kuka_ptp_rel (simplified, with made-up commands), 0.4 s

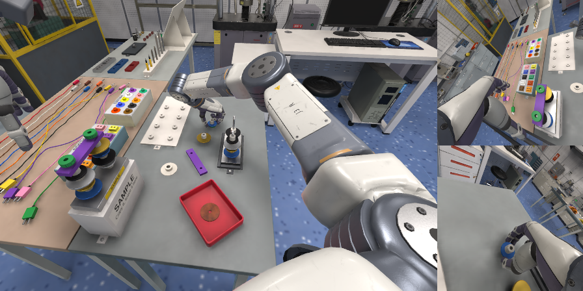R joints 93 28 -125 51 -100 86 -57, 670 -410 23, 0 -3 -100, -12 -99 3, 34, tips 15 23 124, 23 71 126, 6 72 125, -10 40 64, -21 40 57. L joints 105 29 -72 106 73 -101 73, 524 63 328, 0 0 -100, -100 0 0, 96, tips 15 12 123, 21 -106 124, 4 -106 125, -13 -107 122, -28 -104 102. Torso joints 604. Base. Head -36 45. Camera 116 -48 539, 58 -42 -70, -58 -81 0

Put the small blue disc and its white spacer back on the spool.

R: PTP_REL {A1 3.87, A2 2.04, A3 0.18, A4 4.35, A5 0.06, A6 2.71, A7 0.28}
R: GRIP(18.9)
R: SET_ring({ring_x 0.1, ring_y 0.0, ring_z -2.8})
R: SET_little({little_x -0.5, little_y -0.1, little_z -1.6})
L: PTP_REL {A1 0.02, A2 0.01, A3 0.02, A4 0.06, A5 0.02, A6 -0.03, A7 0.05}
